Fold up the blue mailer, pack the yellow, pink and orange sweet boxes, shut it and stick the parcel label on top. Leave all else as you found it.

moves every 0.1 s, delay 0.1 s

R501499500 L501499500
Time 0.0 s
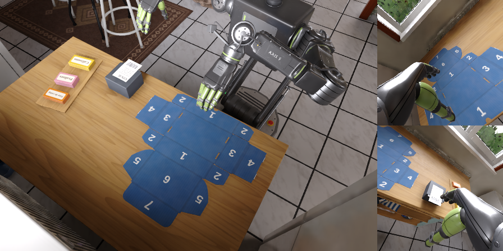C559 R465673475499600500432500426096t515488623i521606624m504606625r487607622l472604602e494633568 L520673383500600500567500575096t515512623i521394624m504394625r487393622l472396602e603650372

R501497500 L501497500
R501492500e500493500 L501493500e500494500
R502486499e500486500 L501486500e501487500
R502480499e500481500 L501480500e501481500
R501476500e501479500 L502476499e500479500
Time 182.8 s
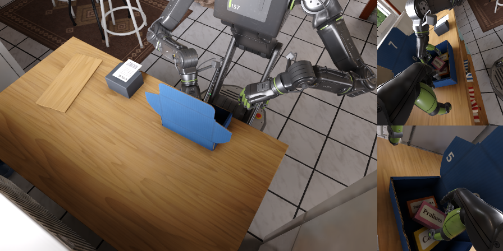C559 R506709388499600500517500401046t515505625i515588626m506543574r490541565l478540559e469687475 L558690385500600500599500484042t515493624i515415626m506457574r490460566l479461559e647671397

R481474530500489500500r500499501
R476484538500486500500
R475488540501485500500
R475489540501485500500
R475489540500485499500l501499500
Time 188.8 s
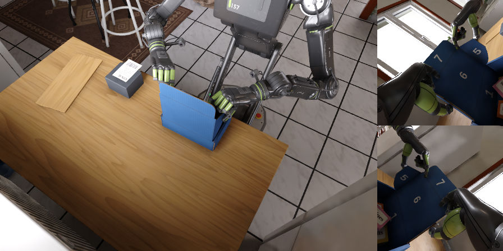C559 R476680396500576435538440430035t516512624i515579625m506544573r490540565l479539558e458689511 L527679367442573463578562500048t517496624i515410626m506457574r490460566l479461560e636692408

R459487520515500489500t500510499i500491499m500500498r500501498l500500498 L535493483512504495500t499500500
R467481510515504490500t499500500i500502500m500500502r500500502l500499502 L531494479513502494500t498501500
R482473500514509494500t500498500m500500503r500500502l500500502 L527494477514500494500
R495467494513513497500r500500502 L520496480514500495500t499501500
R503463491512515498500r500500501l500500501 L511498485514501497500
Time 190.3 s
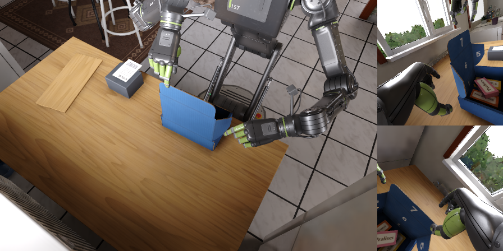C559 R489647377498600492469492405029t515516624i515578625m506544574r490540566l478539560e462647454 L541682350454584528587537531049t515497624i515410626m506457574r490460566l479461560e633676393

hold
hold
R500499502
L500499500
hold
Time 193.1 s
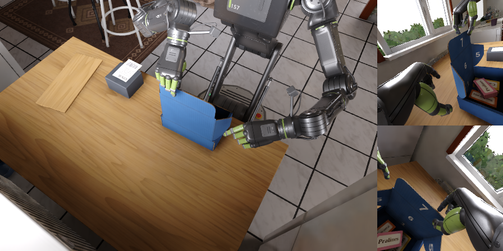C559 R490659377497600492469491405009t515529624i515564625m506543574r490540566l478539560e462655456 L540682350454584528588537531049t515497624i515410626m506457574r490460566l479461560e633676393

Rt500504500i501495500
Rt500504500i501495500
Rt500504500i500495500
Rt500504500i500495500
Rt500504500i501495500
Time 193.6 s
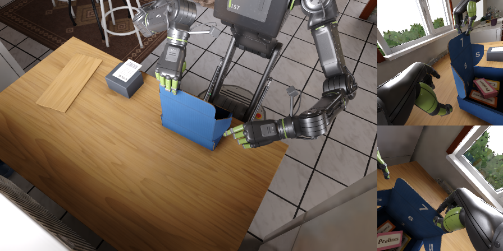C559 R490659377497600492469491405000t515536624i516556626m506544574r490540566l478539560e462655456 L540682350454584528588537531049t515497624i515410626m506457574r490460566l479461560e633676393

Rt500504500i501496500
Rt500505498i501493497
Rt502519492i504479490m500500498r500500498l501500498
Rt504531484i507469482m500500497r500500497
Rt504535481i507466479m500500497r500500497l501501497
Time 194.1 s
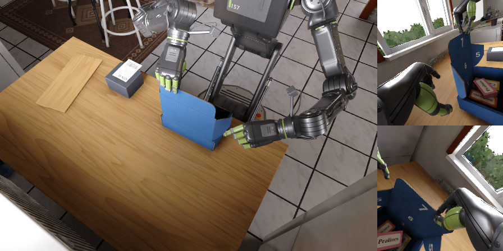C559 R490659377497600492469491405000t516539624i517552625m506544574r490540566l478539559e462655456 L540682350454584528588537531049t515497624i515410626m506457574r490460566l479461560e633676393

Rm500500497r500500497
R499498502m500500497r500500497l501500498
R498498503m500500497r500500497l500500498
Ri507466479m500500497r500500497l500500498
R499498502
Rm500500497r500501497l500501498
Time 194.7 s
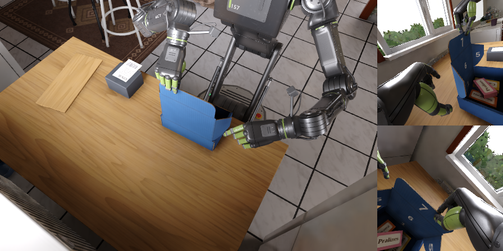C559 R489659377497600491469491405000t516540623i517552625m506544567r490540560l479540554e462656457 L540682350454584528588537531049t515497624i515410626m506457574r490460566l479461560e633676393

hold
Rm500500497l500501498
R502498506497500501500
R507500514492500503500m500501498r499501499l500501498
R510502522488500505500
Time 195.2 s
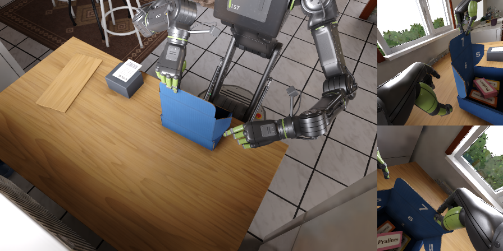C559 R490659378496599488469487406000t516540623i517552625m506544563r490541557l478541552e462656457 L540682350454584528588537531049t515497624i515410626m506457574r490460566l479461560e633676393

R513503526485500505500
R512506525484500505500
R511509522483500506500
R510511520483500506500
R509513519484500505500
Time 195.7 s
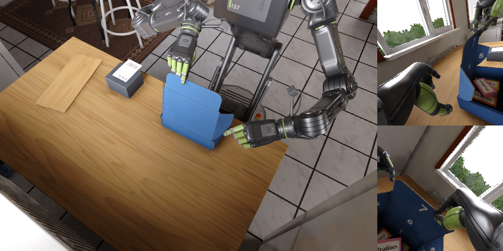C559 R496661389485590459472456415000t516541623i517552625m506545563r490542556l478542551e458667468 L541682351454584528588537531049t515497624i515410626m506457574r490460566l479461560e633676393

R508516517484500505500
R506519515484500506500t503531483r500501499
R505521512484500506500
R503524508485500505500
R501527505485500505500e502520533
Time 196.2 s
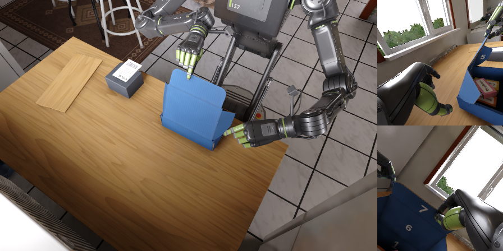C559 R501665397477569432478428434000t516543622i516554626m506545563r490543556l478542550e457679482 L541682351454584528588537531049t515497624i515410626m506457574r490460566l479461560e632676393

R499528502485500506500
R498527498487500505500i508461477
R496524495490501504500
R496519495494500503500
R497512496498500502500t504529483i508461477
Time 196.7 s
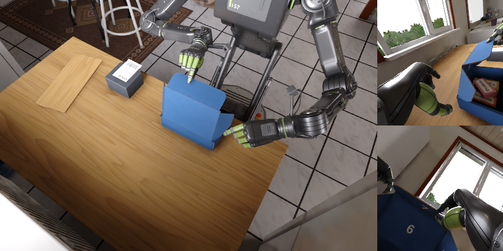C559 R501672398472546416486411456000t516544622i516556626m506545563r490543556l478542550e459688496 L541682351454584528588537531049t515497624i515410626m506457574r490460566l479461560e632676393

R497508498
hold
hold
R496513496t504527486i507465481
R495521494501500500500t502513495i503483494
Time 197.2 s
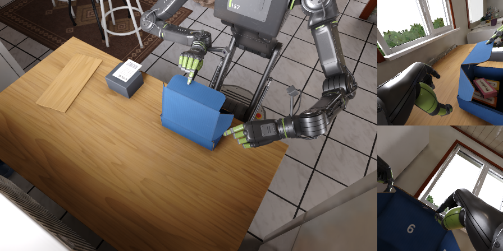C559 R501673398472543415487410459000t516543622i516556626m506545563r490543556l478542550e460689498 L541682351454584528588537531049t515497624i515410626m506457574r490460566l479461560e632676393

R493524491t500500499i500501500e501501502
R491523488502501500500t500499499i500502500e500500499
R490520486t500498499i499502499
R491517487t500488500i499507497m500500502r500499502l500499501
R491515488t500482501i500509497m500499507r500498506l501498505
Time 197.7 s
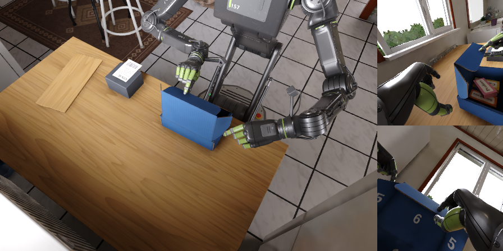C559 R498683393471543414487410459002t515538623i515565627m506545563r490543556l478542550e460690499 L540682350454584528588537531049t515497624i515410626m506457574r490460566l479461560e632676393

R491513488t500486501i500507497m500500506r500500505l500498504
R493508492t500494501m500500506r500499503l500500504
Ri501497498m500500505r500500502l501499504
R497503499i501494499m500499504r500500502l501499504
Ri501493500m500499503r500500502
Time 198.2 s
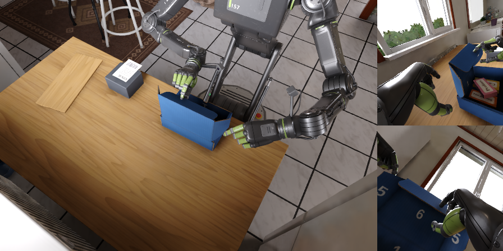C559 R496686389471543414487410459023t515523624i515578624m506544572r490541562l479539557e461690498 L540682350454584528588537531049t515497624i515410626m506457574r490460566l479461560e632676393

Ri501491500r500500502l500500502
R498502499t499493500i500498501m500500501r500500502
R501493505505501498500
R506481513511501496500t500494500r500499501e492491495
R506471514515500495500r500499501e489485487
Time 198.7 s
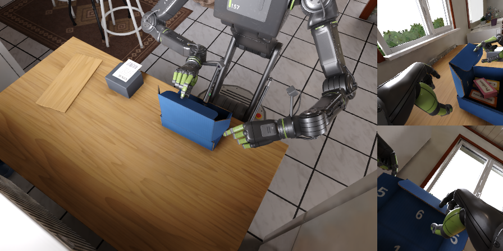C559 R497683392472550418484413452028t515517624i515577625m506543574r490541565l478539560e460689497 L540682350454584528588537531049t515497624i515410626m506457574r490460566l479461560e632676393

R504466511518500495500e489481478
R501470510519498495500i500499500e488477478
R499477511518495495500i500501500e485474485
R496483513518494496500
R494486514518493496500
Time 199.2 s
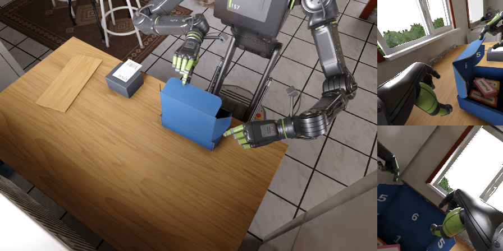C559 R498670397480574436480433429029t515516624i515576625m506543574r490540566l478539560e454679489 L540682350454584528588537531049t515497624i515410626m506457574r490460566l479461560e632676393

R491489514517492495500i500501500
R487492512515490494500
R480498509512487494500
R473504507508484493500
R469508505505483492500
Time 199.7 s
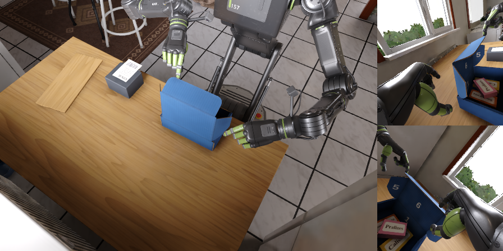C559 R490668403498590456492456411030t515516624i515577625m506543574r490540566l478539560e444665495 L540682350454584528588537531049t515497624i515410626m506457574r490460566l479461560e632676393

R468509504504483491500
R467509503504483491500
R466510500504484491500
R463514493503486488500
R461519485503488485500
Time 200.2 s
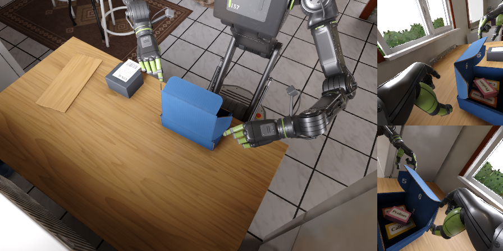C559 R473674404524591467513463408030t515516624i515578625m506543574r490540566l478539560e439656513 L540682351454585528588537531049t515497624i515410626m506457574r490460566l479461560e632676393

R465520482502491486500
R471518483502494488500
R483510490501497492500
R495503497
hold
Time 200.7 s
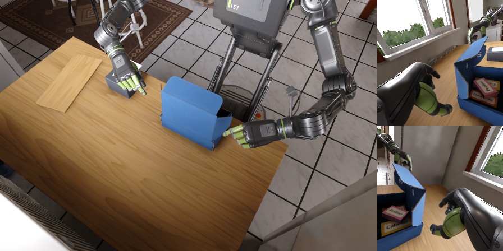C559 R459682397547584475516464408030t515516624i515578625m506543574r490540566l478539560e442663504 L540682350455585528588537531049t515497624i515410626m506457574r490460566l479461560e632676393

hold
hold
hold
hold
R501500500
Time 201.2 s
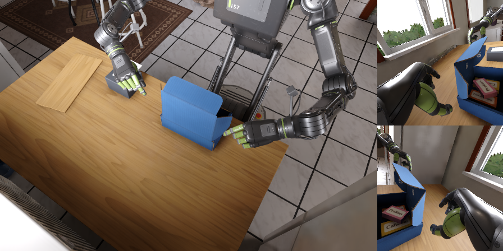C559 R459683397547585475516464408030t515516624i515578625m506543574r490540566l478539560e442663504 L540682351454585528588537531049t515497624i515410626m506457574r490460566l479461560e632676393

hold
hold
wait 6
B492500499
B478501496
B467502495
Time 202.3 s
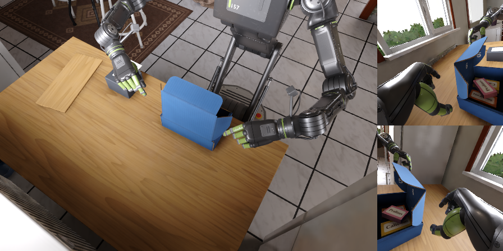C559 R459683397547585475516464408030t515516624i515578625m506543574r490540566l478539560e443663505 L540682351455585528588537531049t515497624i515410626m506457574r490460566l479461560e633676394

B468502495
B480501497
hold
hold
hold
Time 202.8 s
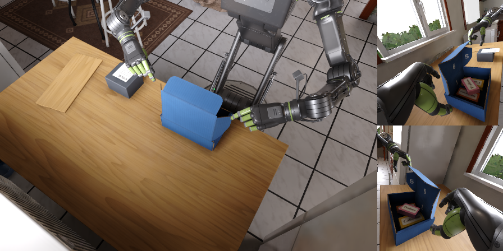C559 R466681412546585473515463408030t515516624i515578625m506543574r490540566l478539560e450663516 L547680364454585528588538530049t515497624i515410626m506457574r490460566l479461560e638676404

R500499500
hold
hold
hold
hold
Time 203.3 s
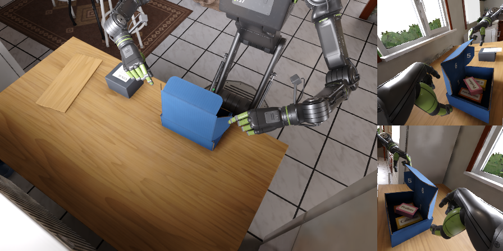C559 R465682409546585474515463408030t515516624i515578625m506543574r490540566l478539560e449663516 L545681362455585528588537530049t515497624i515410626m506457574r490460566l479461560e638676403

hold
hold
hold
hold
hold
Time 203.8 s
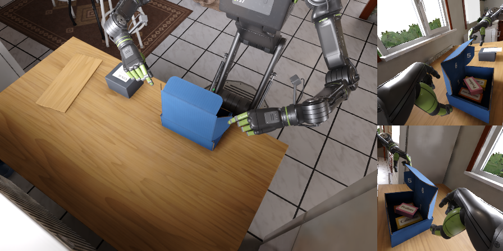C559 R464683409546585474515464408030t515516624i515578625m506543574r490540566l478539560e449663516 L545682362455585529588537530049t515497624i515410626m506457574r490460566l479461560e638676403

hold
hold
R503499492503503500500 L493499498502496497500
R504499483507507499500 L486498495504492494500
R505498478508509499500 L481498493505490493500
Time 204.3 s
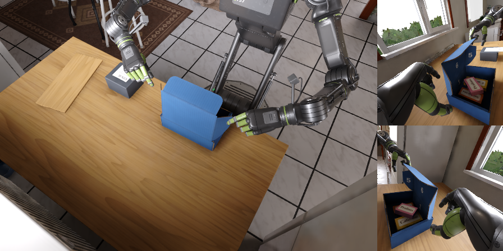C559 R465683405546586476510468406030t515516624i515578625m506543574r490540566l478539560e449662513 L542682360457586529588532536049t515497624i515410626m506457574r490460566l479461560e636675402

R505498478509509499500 L480499492505490493500
R505498478509509499500 L479498493505489492500
R506498479509509500500 L480498494505489492500
R510499482508510500500 L482498500504489494500
R513499486506510499500 L485499508503489496500
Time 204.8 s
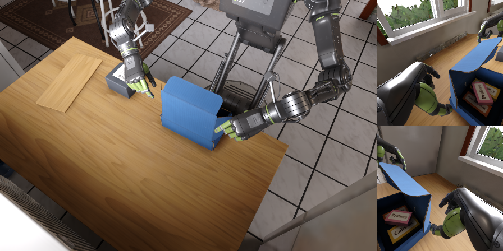C559 R468683394544588483493484402030t515516624i515578625m506543574r490540566l478539560e450658501 L531682357463588529582516555049t515497624i515410626m506457574r490460566l479461560e626671397

R518500493503509499500 L488500515502491499500
R522500500500507499500 L490501519502494501500
R523502503499504499500 L492503521500497502500
R521505505498502500500 L495505521498499502500
R518507510496501503500t501501500 L502508520494499501500
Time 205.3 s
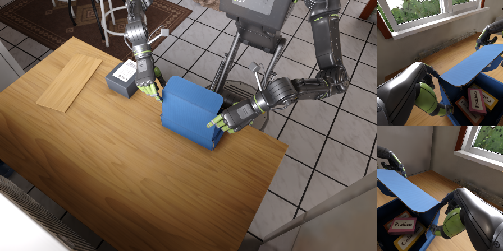C559 R477684392543588479482486403030t514515624i515578625m506543574r490540566l478539560e451658500 L526683365460588527576516563049t514497624i515410626m506457574r490460566l479461560e626673399

R515509516494501507500 L508510519490498501500t501499501
R512512518492501509500t502501500 L511512518488499503500
R511515517490501510500 L510514517487499504500t502499500
R511517517490501510500 L509515515487499504500
R510518516490501510500t501501500i500498500 L508516514487499504500
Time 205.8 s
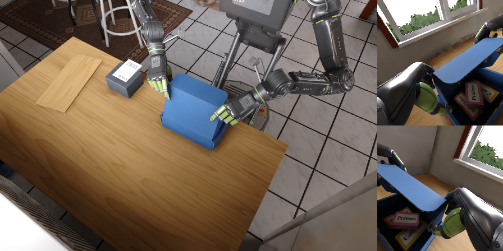C559 R484690399529589466484469406031t515516624i515581625m506543574r490540566l478539560e450662510 L530690374455589508573531560049t515497625i515410626m506457574r490460566l479461560e636680405

R509519515489501510500t501506499i501493500m500500499r500500499l501500499 L508517514486499505500
R508519513488501511500t501512498i501488499m500500497r500500497l501500497 L508519514485499505500t499500500
R507517511489501511500t501514498i502485499 L507517511485499504500t499500500
R505514508491502509500t501507499i501491499m500500497r500500497l501500497 L505513508488499503500
R503509504495501505500t501505500i501494499m500500497r500500497l501500497e507512507 L502509505493499501500
